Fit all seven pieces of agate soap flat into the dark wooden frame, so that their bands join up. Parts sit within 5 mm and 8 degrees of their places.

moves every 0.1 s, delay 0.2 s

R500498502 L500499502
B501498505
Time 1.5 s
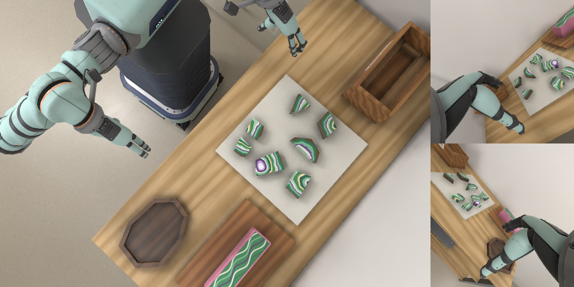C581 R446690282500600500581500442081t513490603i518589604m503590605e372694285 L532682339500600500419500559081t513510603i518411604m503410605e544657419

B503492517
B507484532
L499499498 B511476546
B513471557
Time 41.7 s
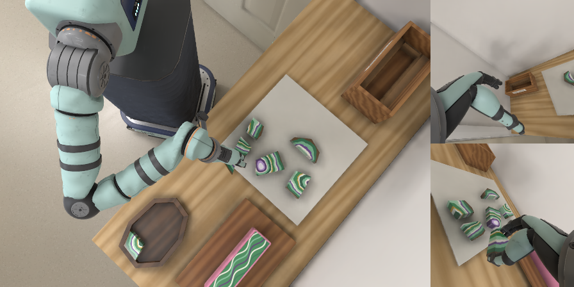C581 R500735271500600500597500476044t512511604i518567605m504568605e410691245 L549636353500600500402499520081t513510603i518411604m503410605e510604430

R460499457500477500500e460446503
R460500457500477500500t502514498m500494499e470457506
R460500455499478500500e474480510
R460500454499479500500e476504513
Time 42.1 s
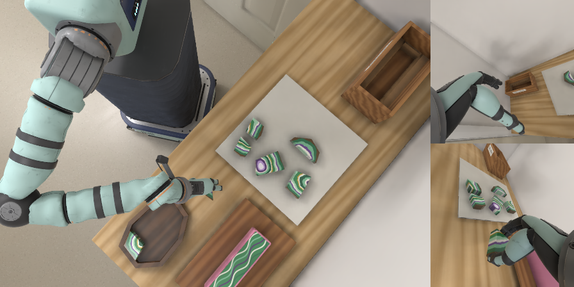C581 R481736249500600500599500515044t512511604i518567605m503568605e391668246 L549636353499600500402499520081t513510603i518411604m503410605e510604430

R459500456500479500500
R459500458500479500500
R459500458500480500500
R459501458500481501500
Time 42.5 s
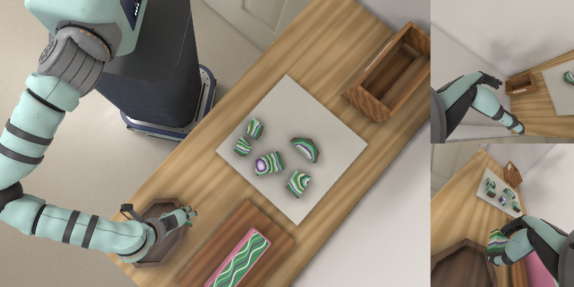C581 R463736228501600500590499544044t513511604i518567605m503568605e383673251 L549636353500600500402500520081t513510603i518411604m503410605e510604430

R460502459499482501500
R463505463499485501500
R468509468500488501500
R478512479500492502500e519516494
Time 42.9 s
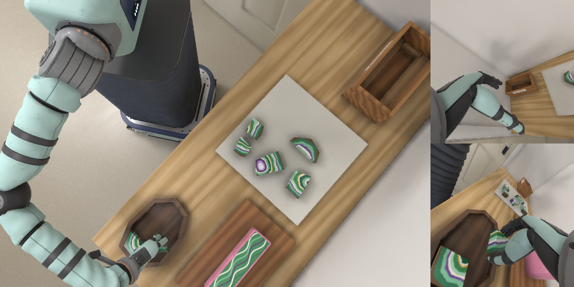C581 R447737209502600500577498564044t513511604i518567605m503568605e388676249 L549636353500600500402499520081t513510603i518411604m503410605e510604430

R488513491499495502500e513517498
R495508498
R499502502
R499500503
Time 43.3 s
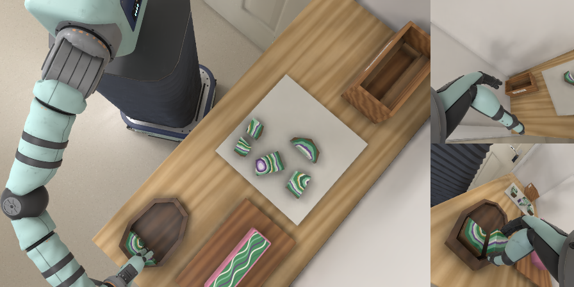C581 R443742204501600500573499569044t513511604i518567605m503568605e393681248 L549636353500600500402500520081t513510603i518411604m503410605e510604431

hold
hold
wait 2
R499498502
hold
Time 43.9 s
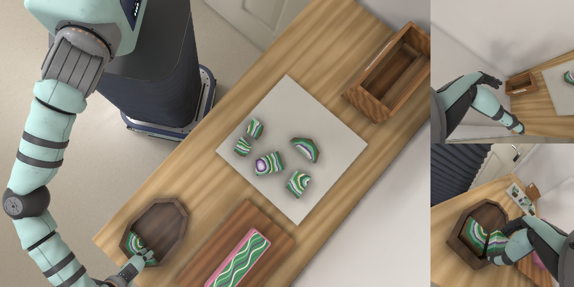C581 R443742205500600500572500569044t513511604i518567605m503568605e393681248 L549636353500600500402499520081t513510603i518411604m503410605e510604430

hold
R500498502
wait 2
R499504502
R498511502500501500500
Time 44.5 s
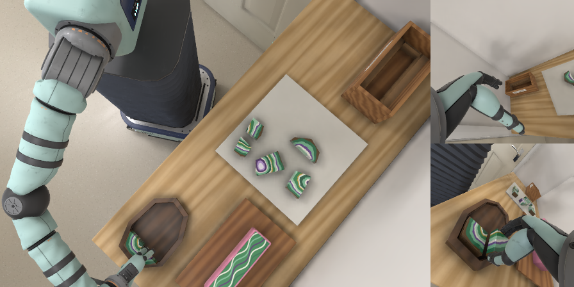C581 R443742205500600500572500569044t513511604i518567605m503568605e393681248 L549636353500600500402499520081t513510603i518411604m503410605e510604430

R498513502
R499513501
R500511501
R500508502
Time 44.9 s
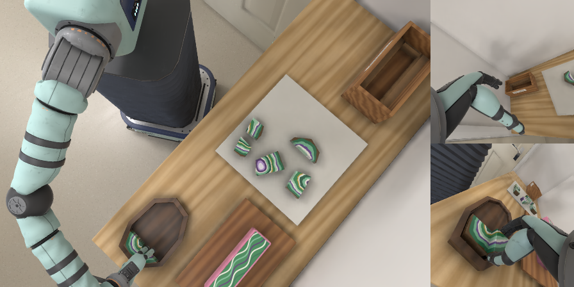C581 R442748205500600500573500568044t513511604i518567605m503568605e395685248 L549636353500600500402499520081t513510603i518411604m503410605e510604430

R499503502
hold
hold
R499499501
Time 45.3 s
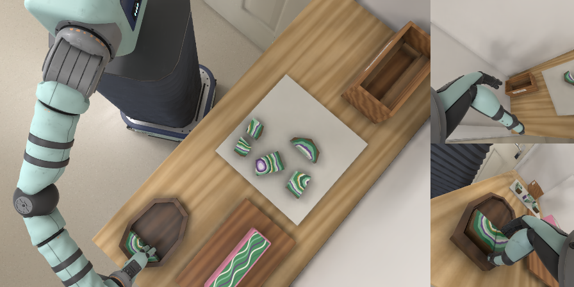C581 R443751205500600500573500568044t513511604i518567605m503568605e396687249 L549636353500600500402499520081t513510603i518411604m503410605e510604430

Rt501511499i500493499m500496499
Rt500504500i500498500m500499500
Rt500499500i500501500m500501500
Rt500499500i500501500m500501500
Rt500498500i500502500m500502500
Rt500498500i500502500m500502500
Rt500496500i500504500m500504500
Rt500497500m500503500
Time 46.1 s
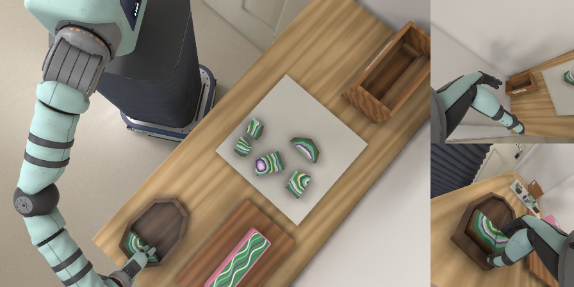C581 R442751205500600500573500568050t513508605i518570605m503570605e396687249 L549636353500600500402499520081t513510603i518411604m503410605e510604430

hold
hold
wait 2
R500491501t500497500i500503500m500503500
R501483502
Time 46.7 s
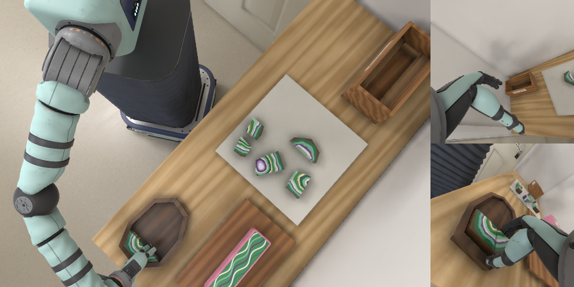C581 R443751205500600500573500568055t513505605i518573605m503573605e396687249 L549636353500600500402499520081t513510603i518411604m503410605e510604430

R506474509t500498500
R514470519
R526477532
R535486541501499499500
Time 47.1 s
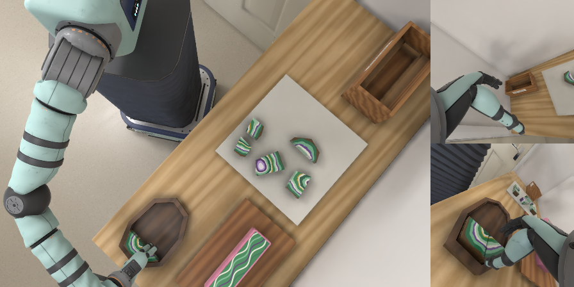C581 R447740211500600499573501568060t513503605i518575605m503576605e391681249 L549636353500600500402499520081t513510603i518411604m503410605e510604430

R539493545501498499500
R540498546
R541499547501498499500e508501496
R541498547e513500493
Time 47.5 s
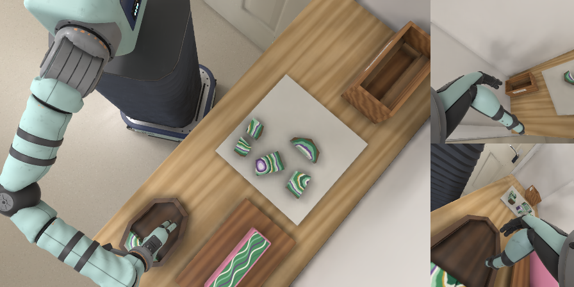C581 R462738228499600500572501570060t513503605i518575605m503576605e389681250 L549636353499600500402499520081t513510603i518411604m503410605e510604430

R541498547500499499500e517505493
R540498547500498499500
R540498547
R541498546501498499500
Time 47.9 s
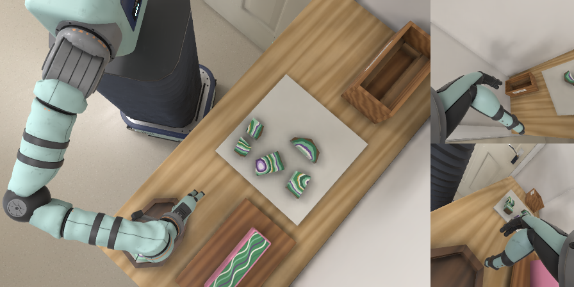C581 R482739251499600500569501572060t513503605i518575605m503576605e397681246 L549636353500600500402500520081t513510603i518411604m503410605e510604430

R541498546
R541498547500498499500
R541498547500498499500e544521499
R541498547e546525504
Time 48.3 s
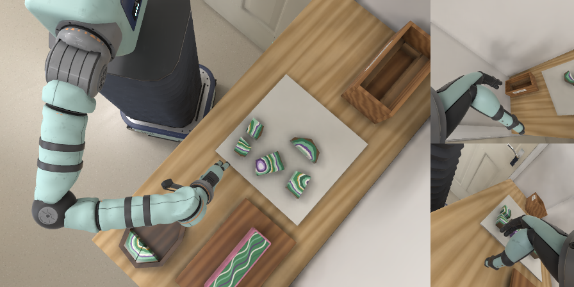C581 R498739269499600500568501574060t513503605i518575605m503576605e413685243 L549636353500600500402500520081t513510603i518411604m503410605e510604430

R541498547501499499500e549525508
R541498546500498499500e551523511
R537502543e547522515
R532505537500499499500e540520517
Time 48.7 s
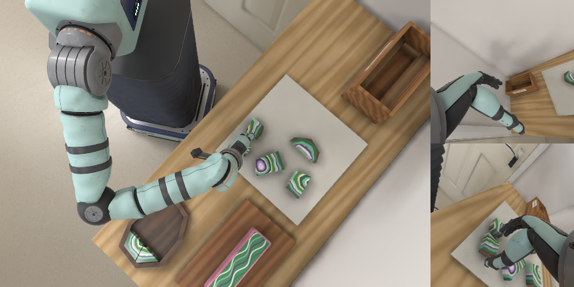C581 R516739289500600500566500575060t513503605i518575605m503576605e434696246 L549636353500600500402500520081t513510603i518411604m503410605e510604430

R522509525
R511511514
R504506507
hold
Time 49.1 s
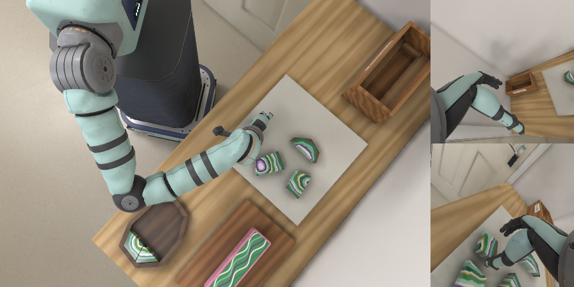C581 R526744300500600500565500576060t513503605i518575605m503576605e445702252 L549636353500600500402499520081t513510603i518411604m503410605e510604430

hold
hold
hold
R499503501
R499509501
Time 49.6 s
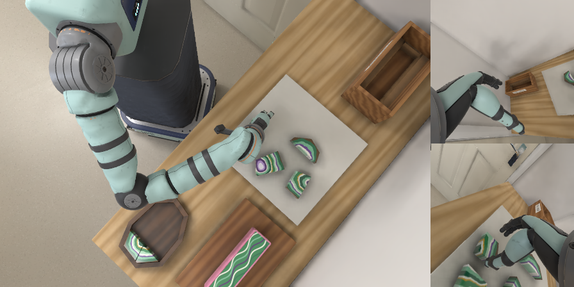C581 R526744300500600500565500576060t513503605i518575605m503576605e446703252 L549636353500600500402499520081t513510603i518411604m503410605e510604430

R499512501
R499512500
R499511501
R500509501
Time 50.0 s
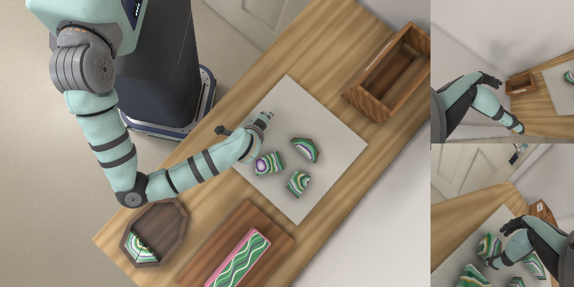C581 R526748300500600500565500576060t513503605i518575605m503576605e445705254 L549636353500600500402499520081t513510603i518411604m503410605e510604430

R500504501
hold
hold
Rt500502500i500498500m500497500
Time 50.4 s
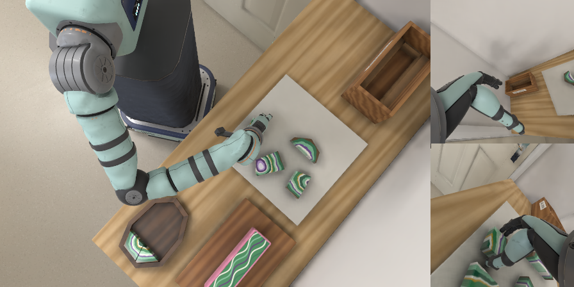C581 R526752300500600500565500576060t513503605i518575605m503576605e445707255 L549636353500600500402499520081t513510603i518411604m503410605e510604430

Rt500508500i500492500m500492500
Rt500501500i500499500m500498500
Rt500505500i500497500m500499500
Rt500501500i500498500m500498500
Rt500504500i500496500m500495500
Rt500504500i500495500m500495500
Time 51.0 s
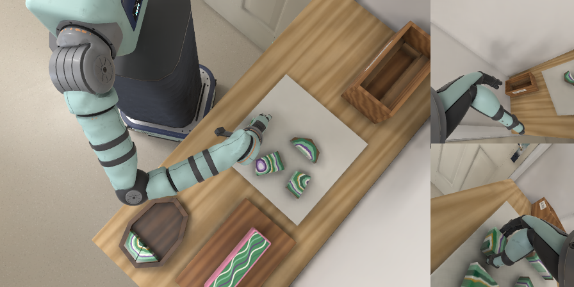C581 R526752300500600500565500576050t513508605i518570605m503571605e445707255 L549636353500600500402499520081t513510603i518411604m503410605e510604430

Rt500504500i500496500m500495500
Rt500500499i500499500m500499500
Rt500505499i500497499m500499499
Rt501511499i500494499m500497499
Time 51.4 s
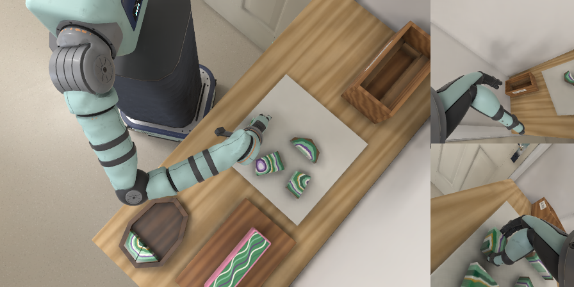C581 R526752300500600500565500576044t513510604i518567606m503566606e445707255 L549636353500600500402499520081t513510603i518411604m503410605e510604430

Rt501514499i500492499m500496499
R499498501
R499493501t501514498i499490499m500494499
R499487501
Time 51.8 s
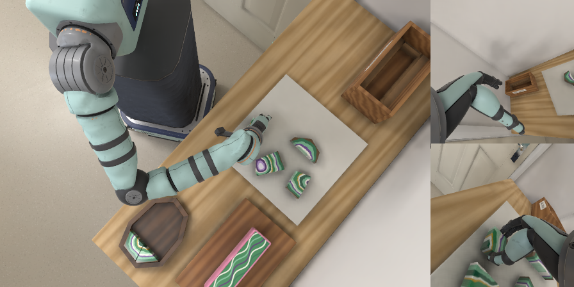C581 R526752300500600500565500576041t513512604i518566605m503566605e445707255 L549636353500600500402499520081t513510603i518411604m503410605e510604430

R499481501
R499477501t500514498
R499479502
R500484501
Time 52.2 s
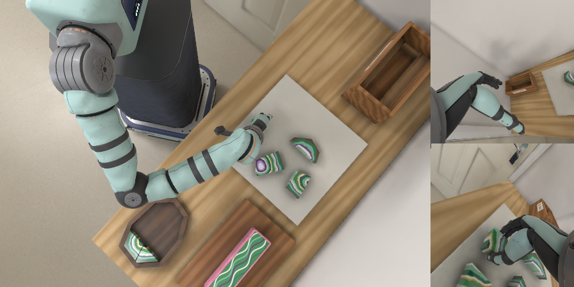C581 R526744300500600500565500576041t513512605i517566605m503566605e445703252 L549636353500600500402499520081t513510603i518411604m503410605e510604430

R500490501
R499496501
hold
hold
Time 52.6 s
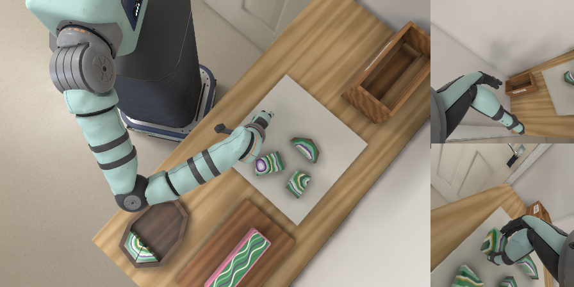C581 R526741300500600500565500576041t513512605i517566605m503566605e446701251 L549636353500600500402499520081t513510603i518411604m503410605e510604430

R497491498
R494483494500499500500
R484482484e485488490
R475485472
R468491463500499500500
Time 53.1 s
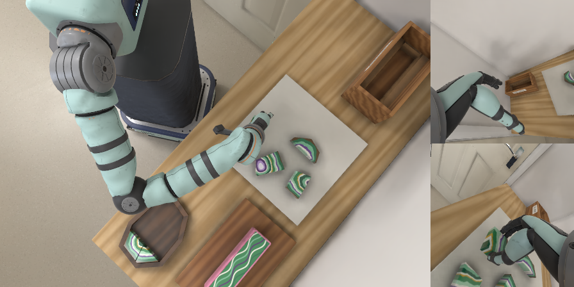C581 R523736296500600500565500576041t513512605i517566605m503566605e443697248 L550636353499600500402499520081t513510603i518411604m503410605e510604430

R463497458
R462500457500498501500e457482492
R462501456500498501500
R462501456
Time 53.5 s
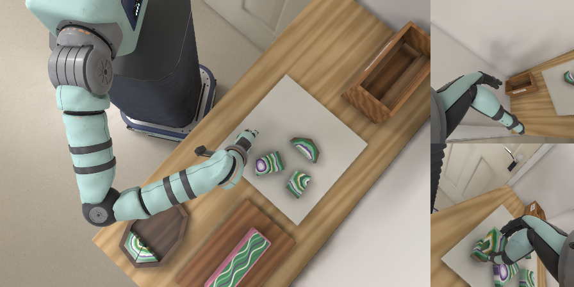C581 R510734280501600500564499577041t513512605i517566605m503566605e424688242 L549636353500600500402499520081t513510603i518411604m503410605e510604430

R462501456499498500500
R462501457
R462501456500498501500e473492505
R462501455e477496506
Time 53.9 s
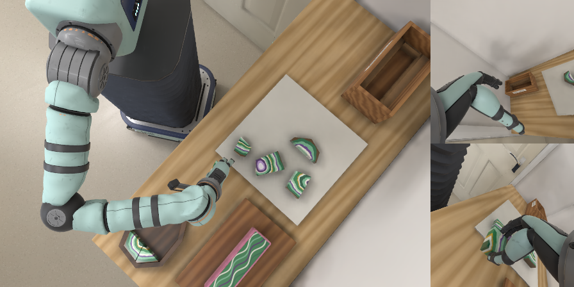C581 R494735261501600500562499579041t513512605i517566605m503566605e407681243 L549636353499600500402499520081t513510603i518411604m503410605e510604430

R462501456499499501500
R462501456499498501500
R462502457
R465506461
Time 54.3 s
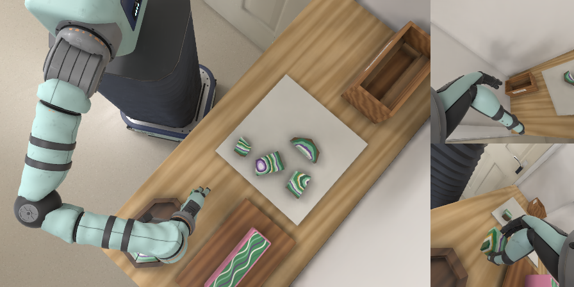C581 R478736241500600501560499580041t513512605i517566605m503566605e398679245 L549636353499600500402499520081t513510603i518411604m503410605e510604430

R471509467499499500500
R480511478
R489511490
R495507497
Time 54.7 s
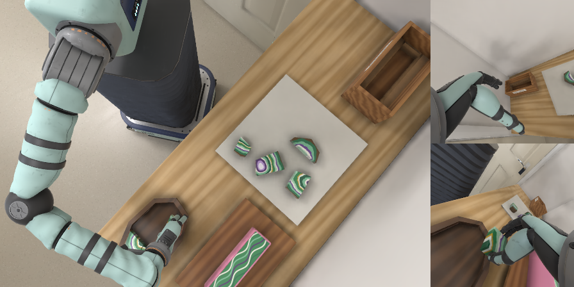C581 R464739224501600501558499581041t513512605i517566605m503566605e397680246 L549636353500600500402499520081t513510603i518411604m503410605e510604430

hold
hold
R499498501
hold
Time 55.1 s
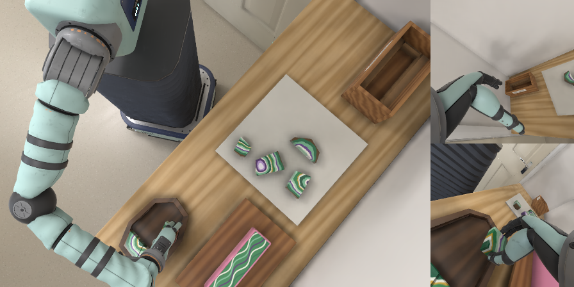C581 R463742222501600500558500581041t513512605i517566605m503566605e397682246 L549636353500600500402499520081t513510603i518411604m503410605e510604430

hold
R499505501
R498511502
R499513502
R499513501
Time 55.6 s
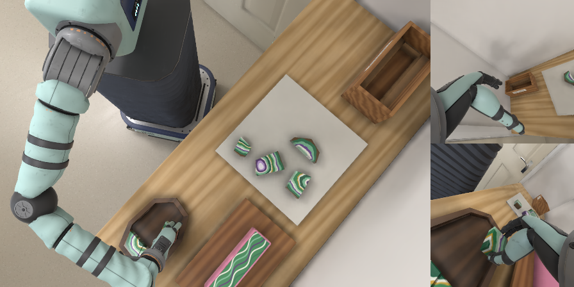C581 R462746222500600500558500581041t513512605i517566605m503566605e397684247 L549636353500600500402499520081t513510603i518411604m503410605e510604430

R499511501
R499508501
R499504502
hold
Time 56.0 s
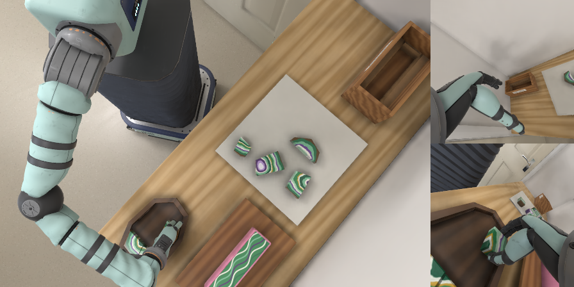C581 R462751222500600500558500581041t513512605i517566605m503566605e399687247 L549636353500600500402499520081t513510603i518411604m503410605e510604430

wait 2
Rt500511498i500493499m500496499
R499498501t500504500i500498500m500499500
Rt500499500i500501500m500501500
R499497501t500499500i500501500m500501500
R499491501t500498500i500502500m500502500
R501484502t500498500i500502500m500503500
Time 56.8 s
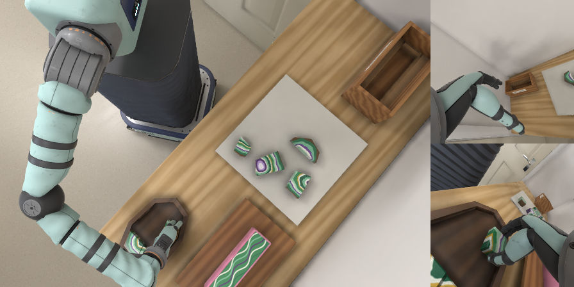C581 R462751222500600500558500581043t512511605i517567605m503567605e399687247 L549636353500600500402499520081t513510603i518411604m503410605e510604430

R508476506t500495500i500506500m500506500
R517470512500501500500t500494500i500507500m500507500
R531476521500502500500
R544486527500503500500
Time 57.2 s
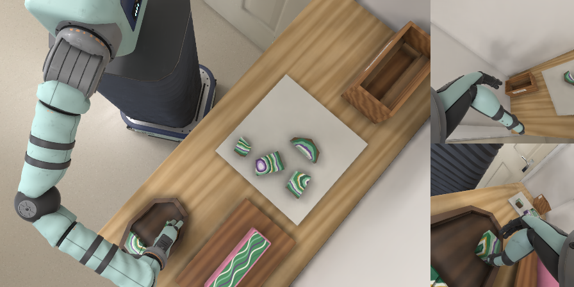C581 R466742225500600500559500581054t512506605i518572605m503573605e398682246 L549636353500600500402500520081t513510603i518411604m503410605e510604430

R549493530501503500500m501501500
R550497532501503500500
R550498532500503499500
R550498532500504499500
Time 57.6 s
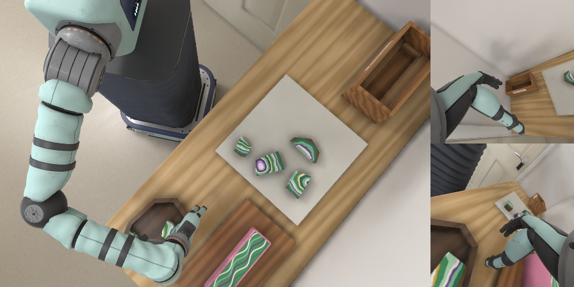C581 R484738236499600500562500579059t512504605i518575605m503575605e408683243 L549636353500600500402499520081t513510603i518411604m503410605e510604430

R550498532500504499500
R551498532500504499500
R551498532500504499500
R551498532500504499500
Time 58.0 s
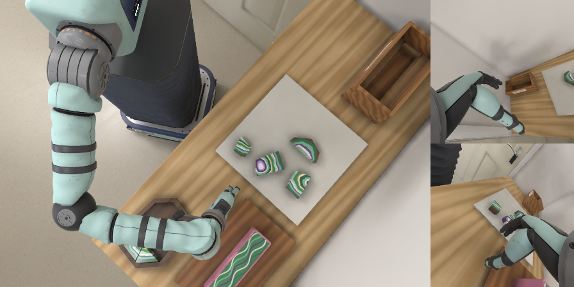C581 R509738251499600500567501575059t512503605i518575605m504575605e424688242 L549636353500600500402500520081t513510603i518411604m503410605e510604430

R551498533500504499500
R551499533500504499500
R551499533500504499500
R551498532500503499500
